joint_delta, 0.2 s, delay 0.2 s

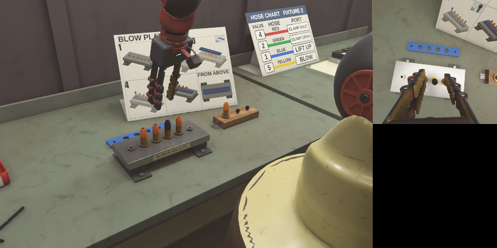R joints 24 2 43 100 4 15 -17, 545 -218 1039, 31 -12 -94, -19 -98 6, 42. Torso joints 334. Base. Camera 34 384 1392, 51 -71 -49, -81 -58 0

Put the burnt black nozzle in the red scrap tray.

R508461513551533464553500
